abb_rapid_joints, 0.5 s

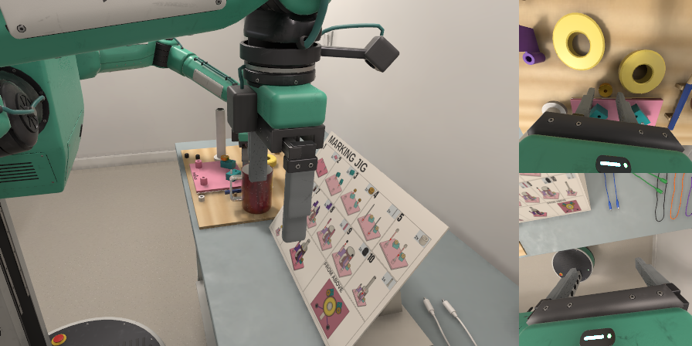R joints 11 112 2 105 115 -97 14, 424 -549 384, 0 0 -100, 0 -100 0, 110. L joints 87 46 -107 97 86 -72 42, 596 255 47, 0 0 -100, -18 -98 0, 42. Torso joints 651. Base. Camera 313 -871 579, 26 86 -44, 96 -27 2
T_ROB_R: MoveAbsJ [11.0,112.1,1.6,104.6,114.5,-96.6,14.2], vmax, fine, tool0;
T_ROB_R: g_MoveTo 110.0;
T_ROB_L: MoveAbsJ [87.4,45.6,-106.6,97.0,85.9,-71.9,41.8], vmax, fine, tool0;
T_ROB_L: g_MoveTo 41.6;
Set_torso [651.0];
Set_base [0.0,0.0,0.0];

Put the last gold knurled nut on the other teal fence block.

T_ROB_L: MoveAbsJ [85.2,44.8,-106.9,95.8,84.2,-70.2,43.1], vmax, fine, tool0;
Set_base [0.0,0.1,0.0];
